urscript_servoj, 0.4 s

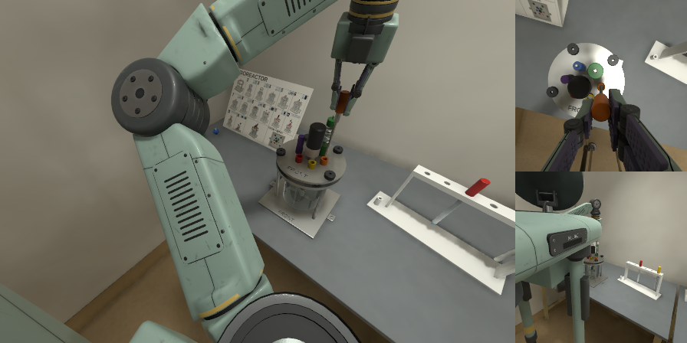R joints -57 119 57 92 63 111 -47, 671 8 1168, 16 -1 -99, -4 -100 1, 17. Torso joints 618. Base. Head 22 45. Camera 232 30 1351, 66 26 -70, 37 -93 0
servoj([-0.9930, 2.0744, 0.9939, 1.6063, 1.1035, 1.9333, -0.8201])
rq_move(219)
set_torso([0.618])
set_base([0.000, 0.000, 0.0000])
set_head([0.3785, 0.7778])

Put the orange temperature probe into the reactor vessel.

servoj([-0.9935, 2.0670, 1.0053, 1.6267, 1.1103, 1.9240, -0.8278])
rq_move(255)
